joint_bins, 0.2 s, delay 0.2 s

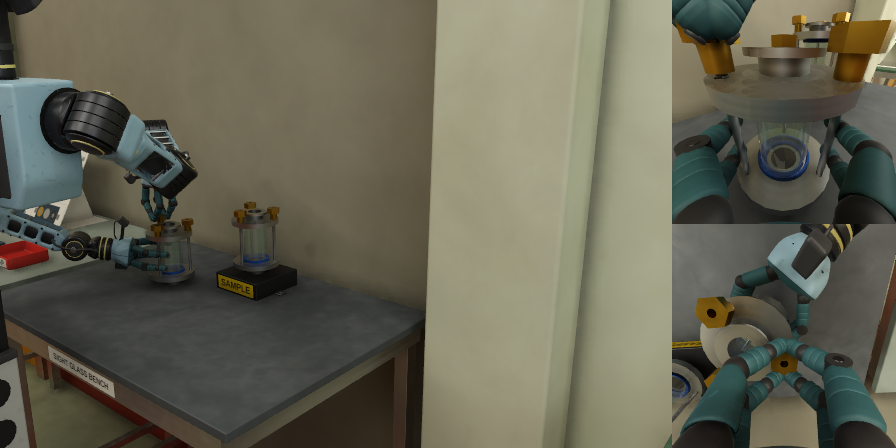R joints 57 -7 -56 64 -138 104 157, 497 55 173, 0 0 -100, 23 97 0, 0, tips 20 -2 130, 19 7 130, -19 6 130, -19 -7 130. L joints 18 39 -66 90 -142 -15 -93, 469 22 74, 62 -76 -17, -77 -63 0, 84, tips 19 50 132, 19 -51 132, -19 -51 132, -19 50 132. Torso joints 840. Base. Camera -738 -1191 617, 84 48 -27, 50 -87 0

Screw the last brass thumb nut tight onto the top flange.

129 128 127 128 130 128 122 40 128 116 130 128 140 131 128 141 131 128 116 131 128 128 128 128 128 128 128 158 128 128 128 128 128 128 128 128 128 128 128 128 128 128 128 128
